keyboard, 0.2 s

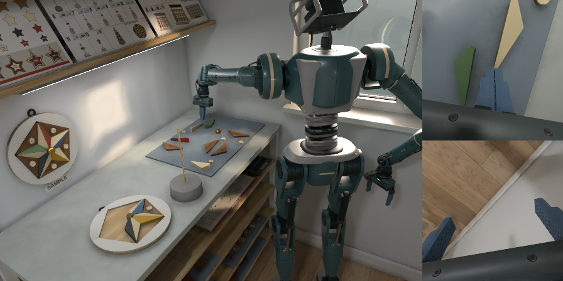R 742 1070 1267, -2 100 0, -37 -1 93, 110. L -111 780 1702, -12 98 -17, -82 0 57, 0. Base. Camera 1700, -4 48 88, 100 8 0

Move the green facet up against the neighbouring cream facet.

L> d5 r7 s3 i1 l1 z40
